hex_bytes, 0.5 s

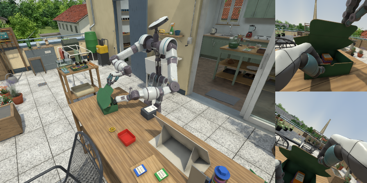R -309 672 1378, -55 77 -32, -67 -63 -39, 0, tips 20 50 153, 30 63 155, 6 62 154. L -260 864 1308, -55 72 43, 79 27 55, 0, tips 23 -47 152, 26 -65 154, 9 -56 79. Base. Camera 934, -1 49 87, 100 2 0

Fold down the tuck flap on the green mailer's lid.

80679F8557D380A803FFF800800800800800800800800800800800800800800800FFF800800800800800800800800800800800800
